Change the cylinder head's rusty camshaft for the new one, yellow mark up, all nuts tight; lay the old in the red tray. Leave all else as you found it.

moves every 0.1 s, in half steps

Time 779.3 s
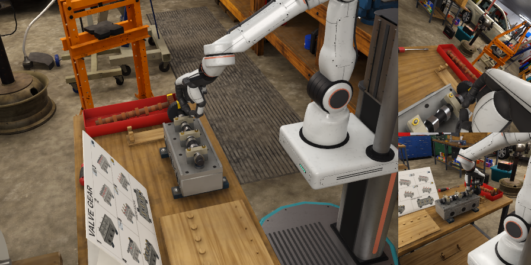C534 R478701574499600499446500584000t524553655i526578657m509564589r485561579l468560572e591597578

R502506494502594496500
R500506494500600496500
R500506494500602496500
R500506496498604496500
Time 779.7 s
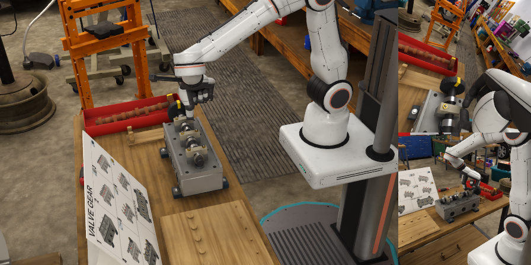C534 R478701573498600501518500598000t524553655i526578657m509564589r485561579l468560572e569600571

R498506496498606496500
R498504498498606496500
R498504498496606496500
R498504498496608498500
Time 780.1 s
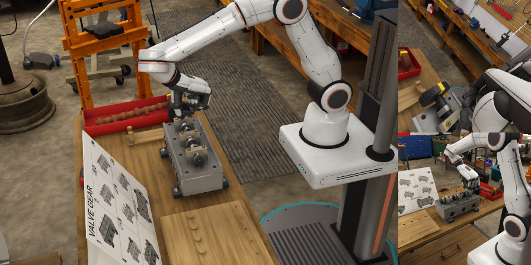C534 R478701572499600501584500555000t524553655i526578657m509564589r485561579l468560572e550608570

R496504498496608500500
R496504500496606500500
R498502502494604500500
R498500504494602502500
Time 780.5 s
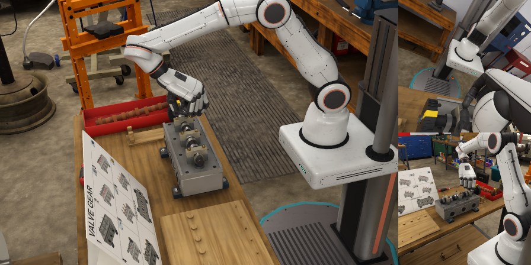C534 R477702572501600501597500477000t523553655i526579657m509564589r485561579l468560572e542613577

R498500504496588502500
R500498502496550502500
hold
hold
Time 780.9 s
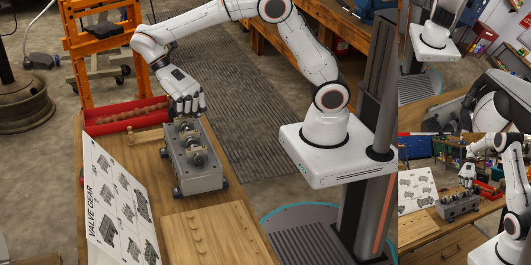C534 R476701572501600501579499439000t523553654i526579657m509564589r485561579l468560572e545611582

R500500502496490502500i501492496
R502498500498476502500t501504498i501496498
R502500500500446502500t500499500i500500499
R504500500500416500500i500501500
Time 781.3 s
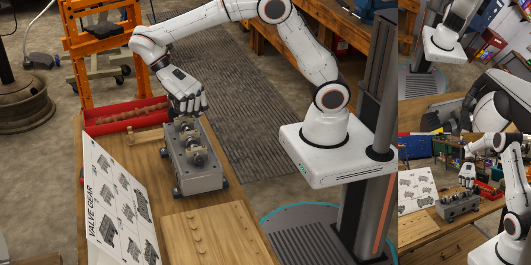C534 R476701572500600499590500457000t523554654i526579658m509564589r485561579l468560572e544611580

R504500498500400500500t500497500i500502500
R504500498502398500500t500497500i499504500m500500501r500500501l500500501
R504498500502394498500t501497500i500505499m500499507r500499502l500500504
R504498500504394498500m500499508r500497509l501497507
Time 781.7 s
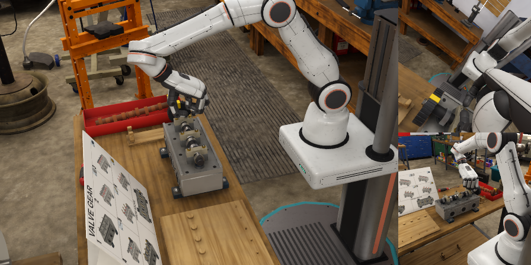C534 R477702572500600498595501533001t523550654i525583657m509563591r485560581l468560574e546610572

R504500500504396500500i500501500m500500508r500498506l502496508
R504500500502394500500t501500500m500500508r501496506l501497506
R504498502502396500500m500499507r501498505l501500502
R504496502502396500500l501500503
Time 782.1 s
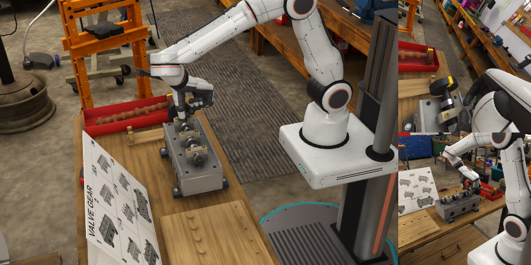C534 R478702573501600499542501591002t524550654i525584657m509562602r486556589l469556582e561603569

R504496502502398502500m500500503r500500503
R502496502500398502500r499501502
R502496504500404502500r499501502l500499501
R502496504500406502500
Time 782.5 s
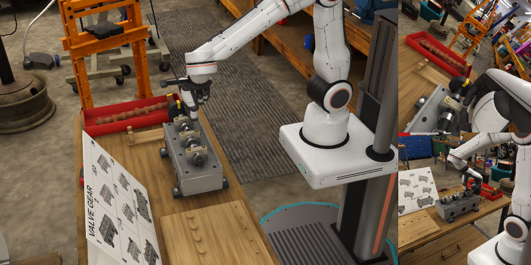C534 R478702574501600500469500595001t524550654i525584657m509562605r486556593l470556584e582598575

R500496504500410502500l500500501
R498496504498416504500
R498496502498424504500
R500496502498434502500
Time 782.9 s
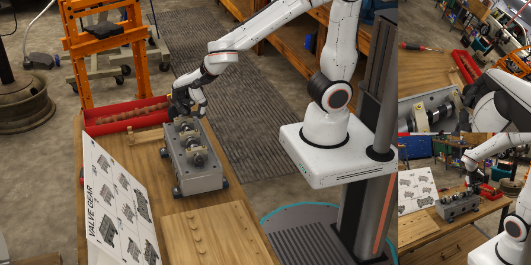C534 R477702574501600501422501562002t524550654i525584657m509562605r486557593l469556585e599597580

R500498502498440502500
R500498502498448504500
R498496502498458504500
R498496502498462502500
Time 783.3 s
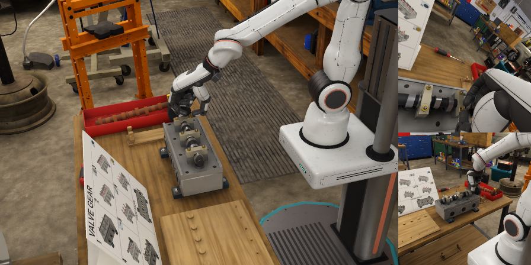C534 R477702574501600501402500521001t524550654i525584657m509562605r486557594l469556585e605598580

R500498502498464502500
R500498500496466502500
R498498500496468500500
R496498500498468500500
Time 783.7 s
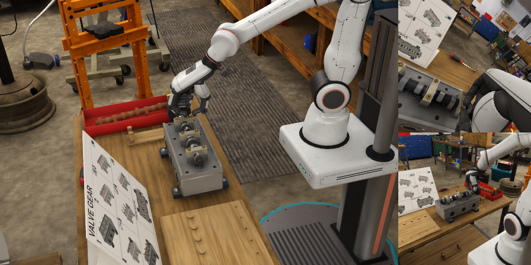C534 R477702574500600501400500494001t524550654i525584657m509562605r486557594l469556585e604597578

R498498500498466502500
R500498500498464502500
R498498502498460500500
R498498502498456500500
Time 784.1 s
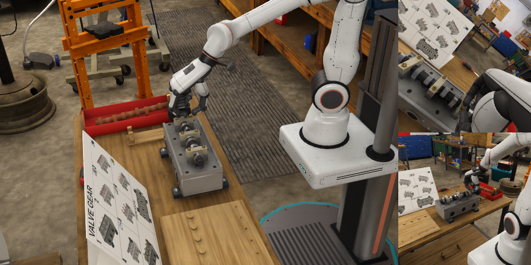C534 R476701574500600501406500466001t524550654i525584657m509562605r486557594l469556585e600597578

R498500500498450500500
R498498500498446500500
R498500500496434498500
R498500500496426498500
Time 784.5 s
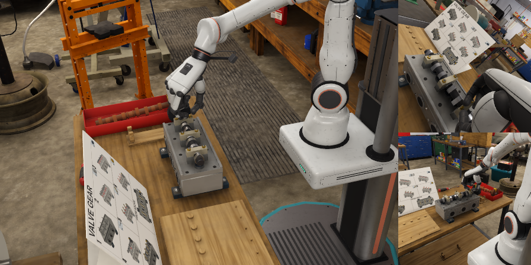C534 R476701574499600501429500430001t524550654i525584657m509562605r486557594l469556585e589597580

R498500500498416498500
R500500498498408498500
R500502498498406496500
R500502498498404496500
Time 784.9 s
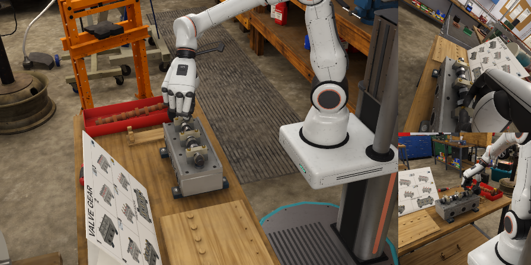C534 R476701573498600500489500401001t524550654i525584657m509562605r486557594l469556585e569600585

R498500498500430496500
R498500498500470494500
hold
hold
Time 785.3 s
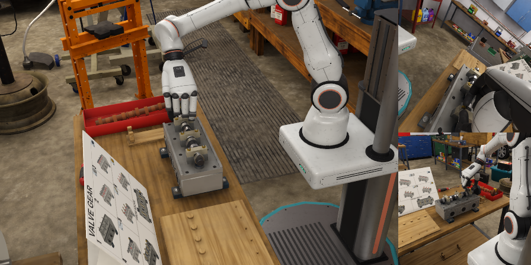C534 R475702573499600499521500402001t524550654i525584657m509562605r486557594l469556585e559604586

hold
hold
R502498500500504500500t500505500i501494499
R502498500500506500500
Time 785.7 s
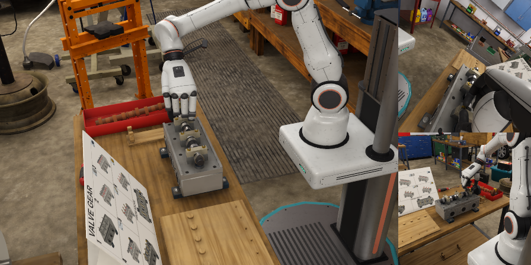C534 R476702573500600499519499402000t524552654i526581657m509562605r486557594l469556585e559604586

R502498500500512500500
R502498502500520502500t500503500i500501500
R504498504500532502500t500498500i499502500
R502498504500546500500t500500499i500497499l501500499
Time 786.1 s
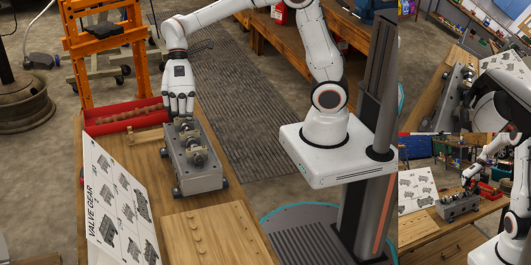C534 R476702573500600500500500400000t524554654i526581657m509562605r486557594l469556585e563602585

R502498502500568502500t500501498i500495498m500500497r500501497l501500497
R504498502500588502500t501503498i501494498m500500495r500500496l501500496
R506496504500592502500t501503499i501495498r500500496
R504498504500586504500t501504499i501495498m500500495r500500496l500501496
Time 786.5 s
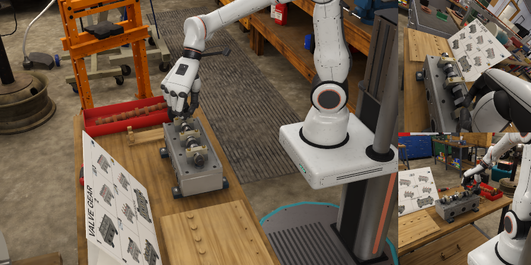C534 R475702574501600499441500420000t524554654i526579656m509562600r486557590l470556581e580598582

R504498502502578504500t501505498i501494497m500500496r500501496
R506498502502566504500t501506498i501494497m500500496r500501496l501501497
R506498500502558504500i501493496m500500496r500501497l500501497
R506500500502552502500t502507497m500501496r500501497l500501497
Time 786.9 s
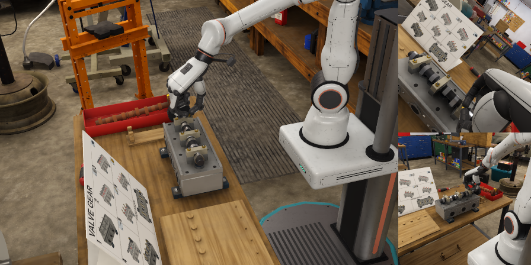C534 R476701574500600499410500457000t524555654i526579656m510562595r486558585l469558577e595597578

R506500500502546502500t502508496i502492496r500501497
R504500498502542502500i502491496m500501498r500501497l501501498
R504500498502538502500t502509496m500500498r500502498
R504502498502534500500i501490495m500500498r499502498l500501498
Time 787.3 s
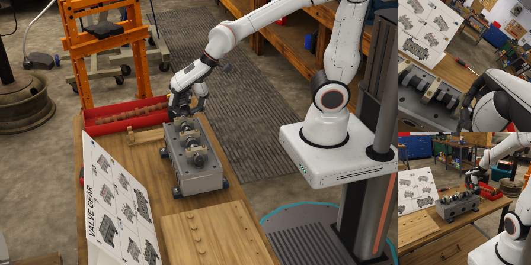C534 R476701574500600499401500488000t523555654i527578656m510563592r486559582l470559574e603597578

R504502498502532500500
R504502498502532500500t503510495i501491496m500501498r499501498
R504502498502534500500
R504502500502536500500
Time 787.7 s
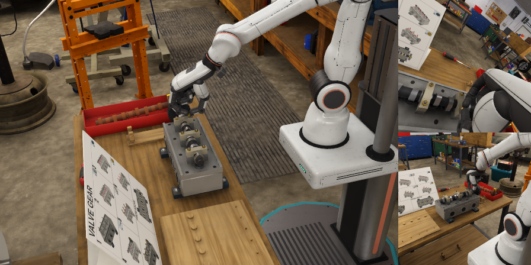C534 R476701574499600499401500513000t523555654i526578656m510564590r485560580l469559573e605598579

R504502500502538498500
R504502498502540498500
R502504498502548498500
R502504498502556500500
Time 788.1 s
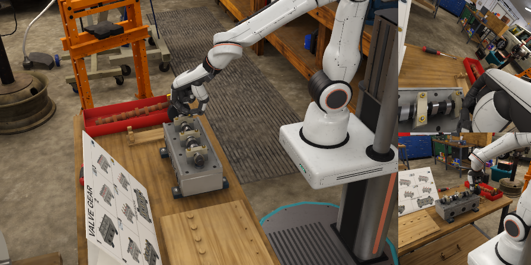C534 R477701575500600499411500546000t523555655i527576654m510564589r485560580l469559573e603597580

R504504496502562500500
R504504496502574498500
R504506494502584498500t504510494i501495499r500501499l501500499
R502506494502590498500t502510495i501493498
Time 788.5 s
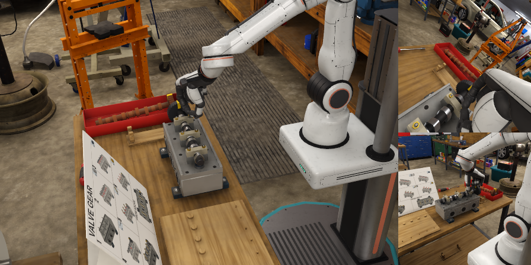C534 R478701574498600499451500587000t524556655i527574654m510564589r485561580l469559573e592597578

R502504494502594496500
R500504494502598496500t501506497i500497500m500500501r500500501l501500501
R500506494500602496500t501503498i500499502m500499503r500499502l501499502
R498506494500606496500i500499501m499498505r500498504l501498504
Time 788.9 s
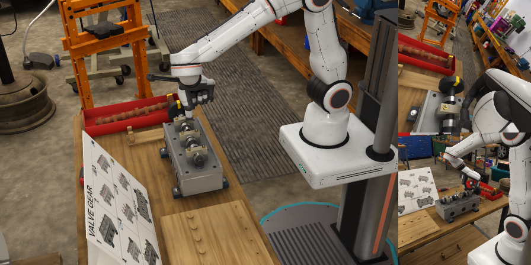C534 R478701573499600500525501597000t523555655i527574654m510563591r486560581l469559574e570600571

R498504496500606496500t501504497m499499506r500498505l501498504
R498504498498606496500
R498504498498606498500m500500504r500499503l501500503
R498504500498608498500
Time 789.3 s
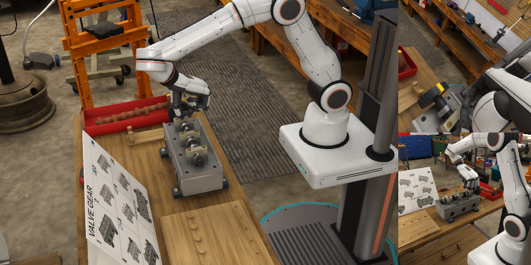C534 R477701572499600500587501549000t523555655i527574654m509562597r486558586l470557578e550608570

R498504500498608498500
R498504500498606498500
R498504502496606500500
R500504502496606500500
